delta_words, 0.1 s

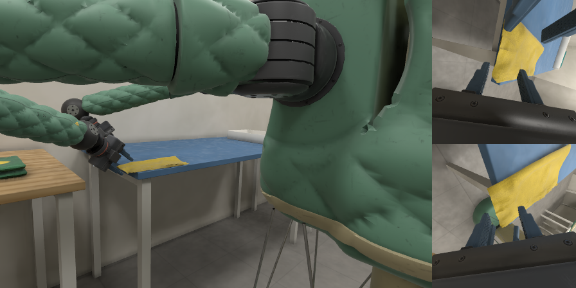R -375 187 913, 62 77 16, 58 -59 56, 49. L -323 215 862, 32 59 74, 45 -78 43, 50. Base. Camera 1040, 1 14 99, 100 -4 0

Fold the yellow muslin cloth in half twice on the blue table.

R right 1 L down 4 away 3 tipaway 0
